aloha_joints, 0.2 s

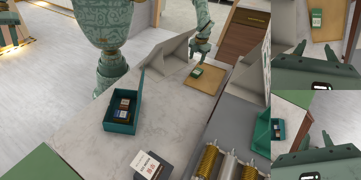R joints 104 52 -80 99 112 -102 69, 583 -271 371, 41 6 -91, 15 -99 0, 42. L joints 85 99 -94 98 111 -90 158, 317 605 170, -6 8 -100, 76 65 1, 63. Torso joints 295. Base. Camera 1133 322 702, -70 -7 -71, -10 99 0
[1.492, 1.731, -1.648, 1.712, 1.945, -1.568, 2.750, 0.58, 1.822, 0.911, -1.390, 1.724, 1.960, -1.783, 1.211, 0.39, 0.295, 0.000, 0.000, 0.000]

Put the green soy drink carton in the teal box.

[1.521, 1.806, -1.775, 1.626, 1.939, -1.447, 2.693, 0.58, 1.821, 0.911, -1.390, 1.724, 1.959, -1.783, 1.212, 0.39, 0.295, 0.000, 0.000, 0.000]
